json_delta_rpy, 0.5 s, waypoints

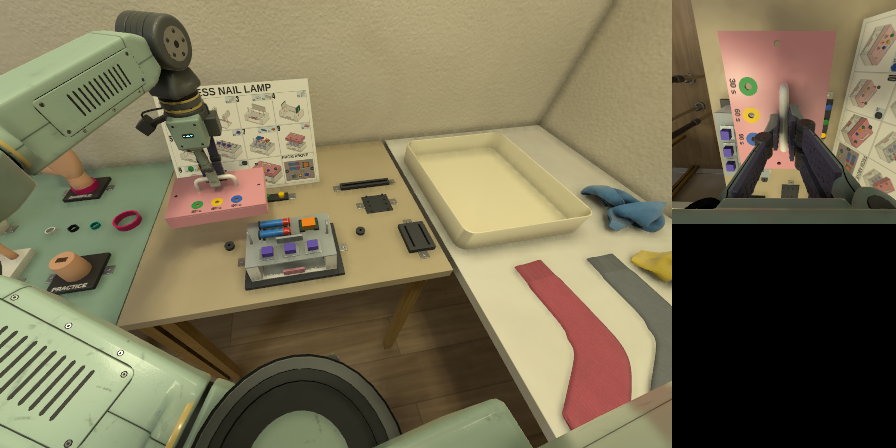R 736 85 195, 1 1 -100, 100 -9 1, 8. Base. Camera 231 -25 547, 63 -21 -75, -31 -95 0

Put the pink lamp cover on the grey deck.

{"arm": {"position": {"x": -83.7, "y": -104.3, "z": 29.0}, "rotation": {"roll": -0.5, "pitch": 0.5, "yaw": -2.3}, "grip": 0.00}, "base": {"forward": -0.1, "left": 0.1, "turn_left": 0.0}}
